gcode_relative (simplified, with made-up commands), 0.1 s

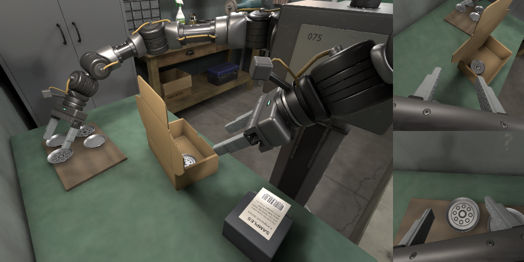R 721 -574 930, 72 20 -67, 27 -96 0, 90. L 503 -53 1120, 25 -67 -70, -94 -35 0, 60. Base. Camera 759 115 1371, -56 -55 -61, -70 71 0

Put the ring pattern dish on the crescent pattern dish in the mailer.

T1 G91 G1 X1.9 Y-0.5 Z-10.5
